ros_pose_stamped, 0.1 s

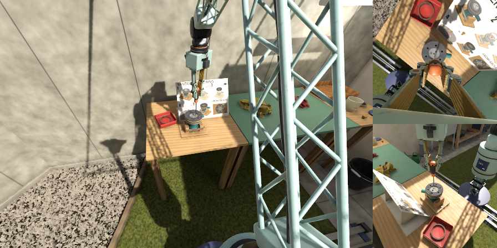R 828 -17 317, 0 0 -100, 57 -82 0, 31. Base. Camera 62 194 778, 73 -14 -67, -19 -98 0
pose: {position: {x: 0.8279, y: -0.0173, z: 0.3165}, orientation: {x: 0.955, y: 0.298, z: -0.002, w: 0.000}}
gripper: {position: 0.0312}
base: {forward: 0.0000, left: 0.0000, turn_left: 0.000}

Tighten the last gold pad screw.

pose: {position: {x: 0.8281, y: -0.0163, z: 0.3165}, orientation: {x: 0.886, y: 0.463, z: -0.002, w: 0.001}}
gripper: {position: 0.0010}
base: {forward: 0.0000, left: 0.0001, turn_left: 0.000}
